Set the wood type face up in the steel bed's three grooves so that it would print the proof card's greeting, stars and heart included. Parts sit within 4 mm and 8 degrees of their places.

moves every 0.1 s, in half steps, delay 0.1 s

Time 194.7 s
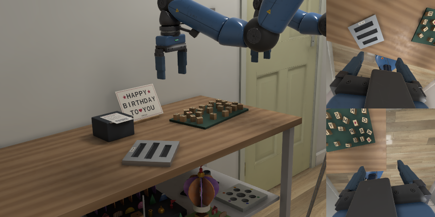C516 R603569673500600500567500575094e652529613 L507562573500600500566500575094e569527528

hold
B502496499
B509486495
B516474491
B522465488
B524461486
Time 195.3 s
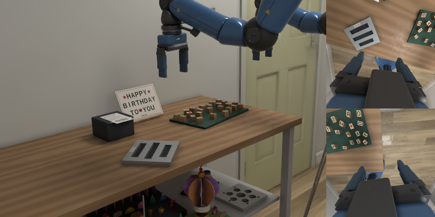C516 R607568681500600501568499573094e654529620 L509562583500600501568499574094e570527535

B522464487
B515474491
B507488496
hold
B499502500
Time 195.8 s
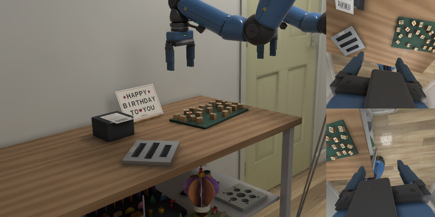C516 R617570704500600499570501571094e662529639 L516562609500600499570501571094e575526558

B500500500
B501498499
B503496498
L505500515 B504494498
B504493498
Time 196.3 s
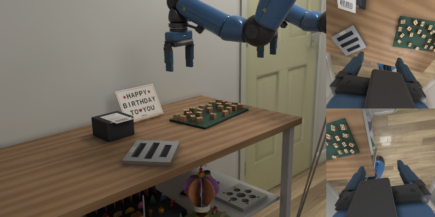C516 R616569702500600500571500571094e662529638 L515562607500600500571500571094e574527558

R500496496 B503494498
B503495498
B504495499
B504494498
B505492497
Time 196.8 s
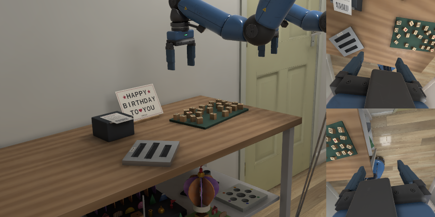C516 R618568705500600500571500570094e663529642 L516562611500600500571500570094e575527562

B505491497
B505491497
B505492497
B505492497
B506491497
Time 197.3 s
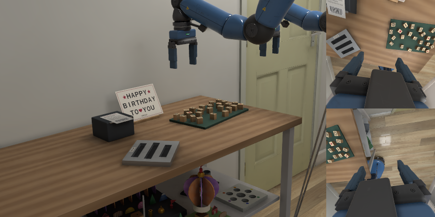C516 R621569712500600500572500569094e666529648 L519562619500600500572500570094e577527569

B506491497
B506491497
B505491497
B505491497
B505491497
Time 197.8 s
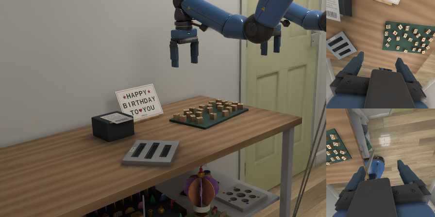C516 R624569718500600500573500569094e668529653 L521562627500600500573500569094e578527575

B505492497
B505492497
B505493497
B505493497
B504493498
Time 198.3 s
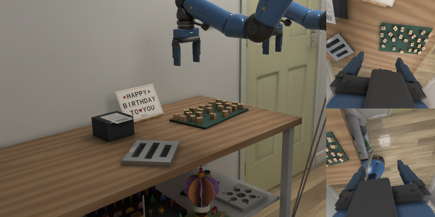C516 R627569724500600500573500568094e670529658 L523562633500600500573500568094e580527581

B504493498
B503494498
B503495498
B502496499
B502497499
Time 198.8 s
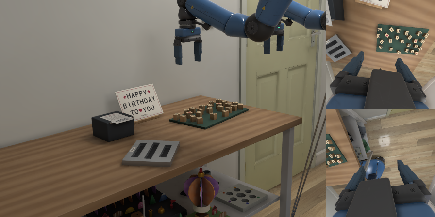C516 R630569728500600500574500567094e672529662 L524562638500600500574500567094e581527586

B502498499
B502498499
hold
hold
hold
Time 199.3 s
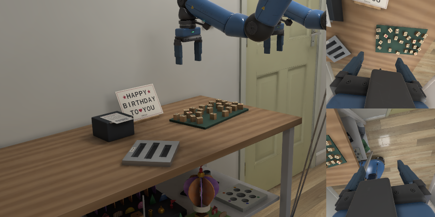C516 R630569729500600500574500567094e673529664 L525562640500600500574500567094e581527588

hold
hold
hold
hold
hold
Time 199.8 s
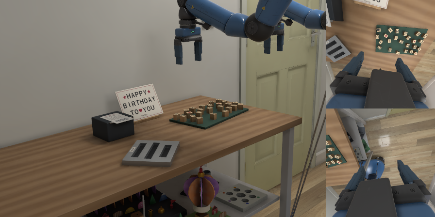C516 R630569729500600500574500567094e673529664 L525562639500600500574500567094e581527588

hold
hold
hold
hold
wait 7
L506488513506486507460
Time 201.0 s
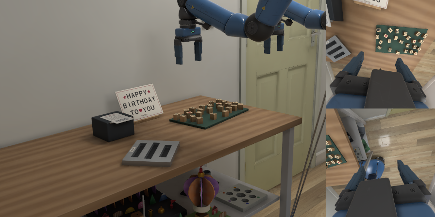C516 R630569729500600500574500567094e673529664 L525562639500600500574500567094e581527588

L516478532511470511460
L532480552509452505460
L549488569507438498500
L563498571506432496500
L572506559504430495460
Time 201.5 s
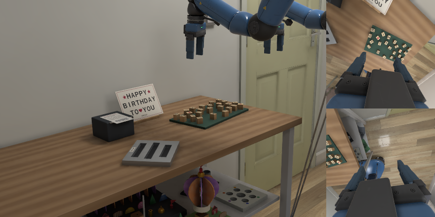C516 R630569729500600500574500567094e673529664 L533559652495600506541497591074e585527591

L579512546497430490460
L584514538493432489500
L585514534495432492500
L587520530497430497500
L583530529499430497500
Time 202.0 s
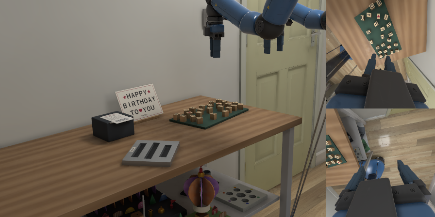C516 R630569729500600500574500567094e673529664 L556562664499600500476500597027e592526597

L577540529501432498500
L562546523500438500500
L548548516500446500500
L529538509502462501500
L515526506502476501500
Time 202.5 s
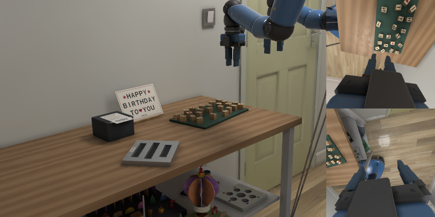C516 R631569729500600500574500567094e673529664 L572573670500600499430500571027e600528597

L506514502501488498500
hold
hold
hold
R500502500 L500502500
R500512500e500512500 L500512500e501514498
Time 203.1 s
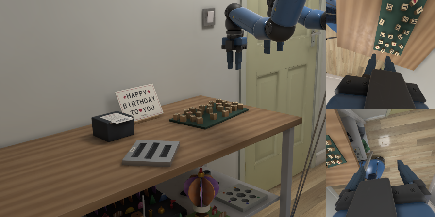C516 R630569729500600500574500567094e673529664 L574577671500600500422500563027e601529596

R500526500e500528500 L501526498e500528500
R500538500e500538500 L501538498e501538498
R500546500e501542498 L500546500e501540498
R500550500e501542498 L500550500e501542498
R500544500e501542498 L500544500e500540500
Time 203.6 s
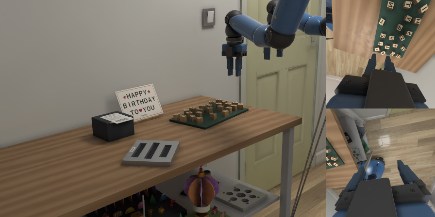C516 R630577729500600500574500567094e673536663 L574585671500600500422500563027e601536596

R501538498e500540500 L500538500e500540500
R501538498e500540500 L500538500e500540500
R500538500e500540500 L500538500e500540500
R500538500e500540500 L500538500e500540500
R500540500e500540500 L500538500e500540500
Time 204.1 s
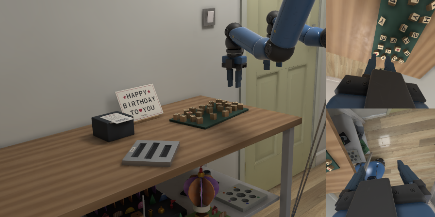C516 R630589729500600500574500567094e673548663 L574597671500600500422500563027e601547596

R500540500e500540500 L500540500e500540500
R500538500e500540500 L500540500e500540500
R500536500e500540500 L501538498e500540500
R501532498e500540500 L501532498e500540500
R501522498e499536502 L500522500e500538500
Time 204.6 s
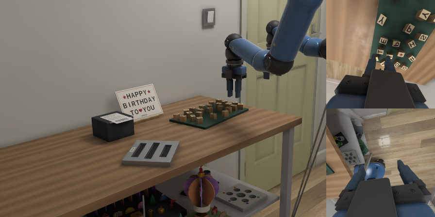C516 R630600729500600500574500567094e673559663 L574608671500600500422500563027e601558596

R500510500 L500510500
hold
hold
hold
hold
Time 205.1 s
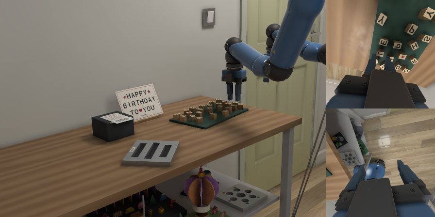C516 R630603729500600500574500567094e673563664 L574611671500600500422500563027e601563596

L506510500499498502500
L510518502
L506520500
L502518501
L500520500
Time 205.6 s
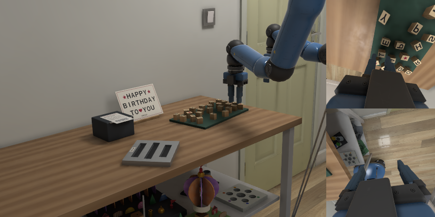C516 R630603729500600500574500567094e673563664 L576614671500600499422500562027e602563596

L500522500
L500518500
L500510500
hold
hold
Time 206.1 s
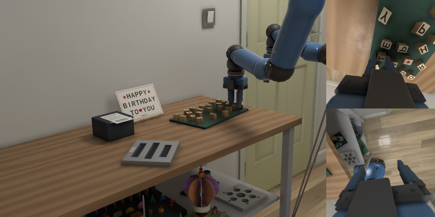C516 R630603729500600500574500567094e673563664 L576619671500600499422500562027e602563596

L500498500502500501473
hold
L501500498
hold
hold
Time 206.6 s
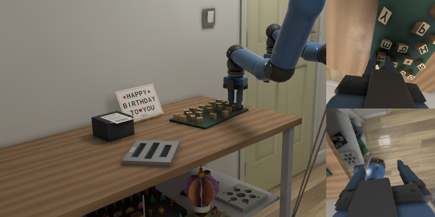C516 R630603729500600500574500567094e673563664 L576619671499600500422499562027e602564595

hold
L500498500
L500486500
L500472500
L500466500
L500468500
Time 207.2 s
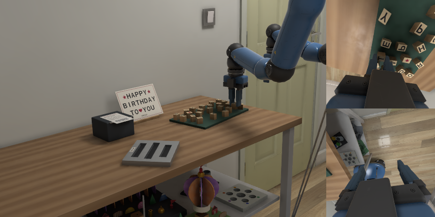C516 R630603729500600500574500567094e673563664 L576616671499600500422499562021e602564595

L500480500
hold
L500498500
hold
L498498495500502500500
L485492477500516500500
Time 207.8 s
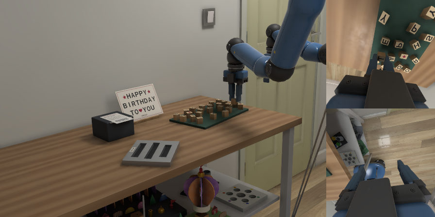C516 R630603729500600500574500567094e673563664 L576612671499600500422499562021e602563596

L468484454500534500500
L451484426498552499500
L437486406498566499500
L432492398500572500500
L430496397500572500500
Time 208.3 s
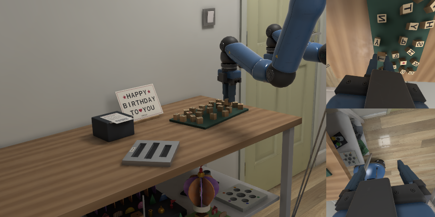C516 R630603729500600500574500567094e673563664 L567609659500600500445500583021e600567586

L430498397497572501500
L432500398497572501500
L432500398498572499500
L430500397500574500500
L430500397499574502500
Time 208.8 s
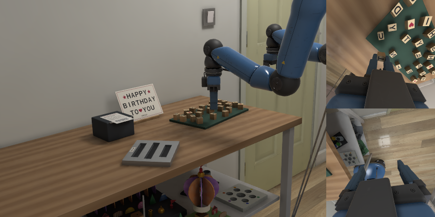C516 R630603729500600500574500567094e673563664 L546607628500600501517499599021e600571572

L430500397497572501500
L429500399497572501500
L429500399499574502500
L430500397499572502500
L428500396498572499500
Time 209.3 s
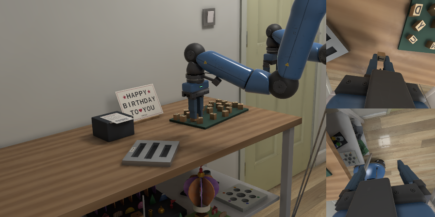C516 R630603729500600500574500567094e673563664 L526607600500600501577499564021e596571566

L427504398498572499500
L430508401499572502500
L437514410499564502500
L447518425499554502500
L462518447499540502500
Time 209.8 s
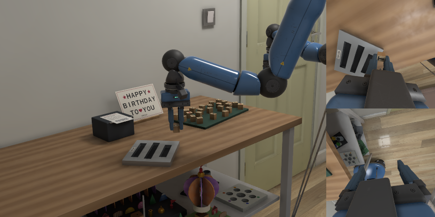C516 R630603729500600500574500567094e673563664 L508609573501600501600499504021e585568561

L478514468497526501500
L489508485497512501500
L497502497500504500500
L500500500
hold
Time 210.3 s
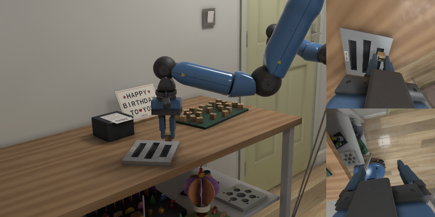C516 R630603729500600500574500567094e673563664 L502613564500600500598500482021e581567559

hold
L497502501
L495506502
L497514503
L500520500
L500520500
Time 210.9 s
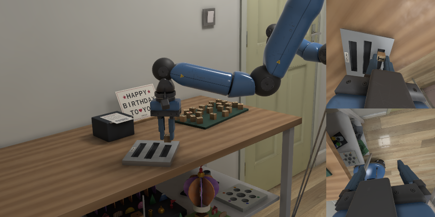C516 R630603729500600500574500567094e673563664 L501614565501600500598499482021e580566559

L500516500
L500514500
L502516501
L501512503
L500508504
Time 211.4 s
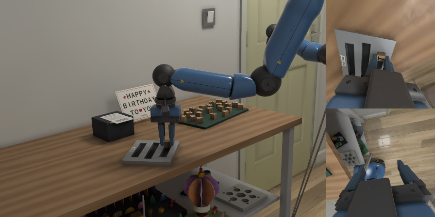C516 R630603729500600500574500567094e673563664 L501619565501600500598500482021e581567559

hold
hold
L501502503500500500510
L501502503500500500507
hold
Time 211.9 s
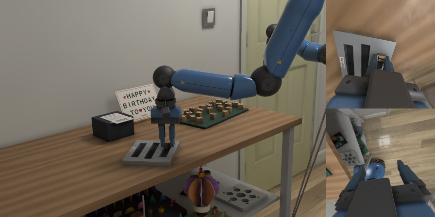C516 R630603729500600500574500567094e673563664 L501620565500600500598500482022e581567559

L500500500
L501488498
L501468498
L509458516500498500500
L523462547500494500500
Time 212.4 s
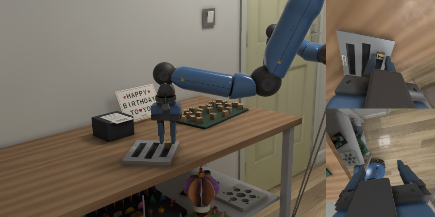C516 R630603729500600500574500567094e673563664 L502616566500600500598500482028e581567559

L540470575500488500500
L549476593500486500500
L554482601500486500500
L555488604500484500500
L556494602501484498500
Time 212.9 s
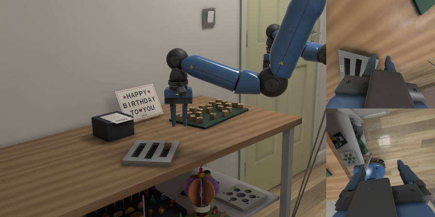C516 R630603729500600500574500567094e673563664 L514609589500600500600500493028e587569565

L555496604503486499500
L555496604502486501500
L555496604500484500500
L555498604501484498500
L554498606501486498500
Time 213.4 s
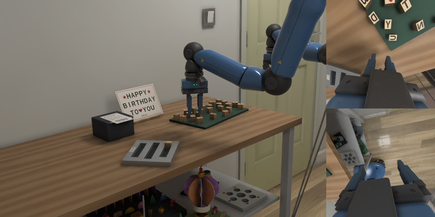C516 R630603729500600500574500567094e673563664 L529608618500600499600500508028e593569572

L554496606502486501500
L555496604502484501500
L553498603501484498500
L553498603501486498500
L554498606502486501500
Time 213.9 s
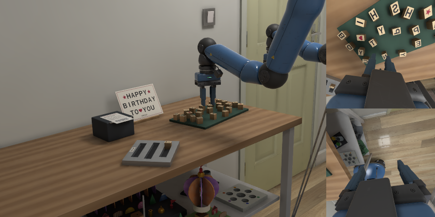C516 R630603729500600500574500567094e673563664 L545607647500600499597500523028e593566584

L554498606502486501500
L555500604503486499500
L555504604501484498500
L550510595500486500500
L543514584502488501500
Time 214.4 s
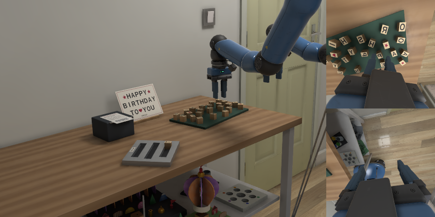C516 R630603729500600500574500567094e673563664 L560608675500600499593500536028e593559602

L534516564502490501500
L523512543503494499500
L511508523
L504504508
hold
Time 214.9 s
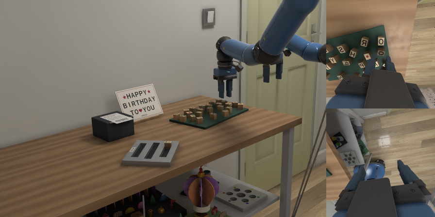C516 R630603729500600500574500567094e673563664 L567612688500600500591500542028e594551613

hold
L500514500500498500500
L500528500
L500530500499498502500
L500526500
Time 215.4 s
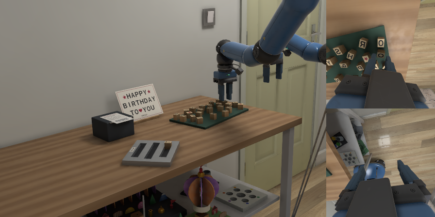C516 R630603729500600500574500567094e673563664 L567616689500600500590500543028e594551613

L500516500
L500508500500500500472
hold
hold
hold
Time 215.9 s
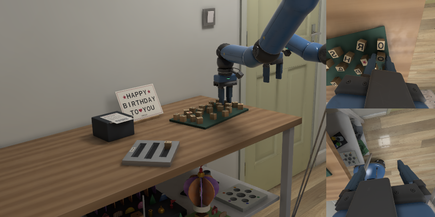C516 R630603729500600500574500567094e673563664 L567619689500600500590500543022e594550614

L501500498
hold
L501498498
L500486500
L500472500
L500462500
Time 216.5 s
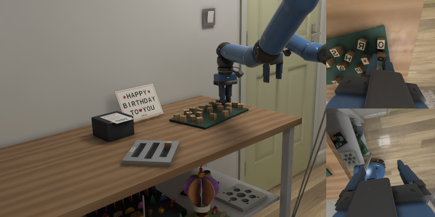C516 R630603729500600500574500567094e673563664 L567617689500600500590500543021e594550614

L498460493
L483464466500506500500
L465474434500510500500
L453484408501512498500
L446488394498514499500
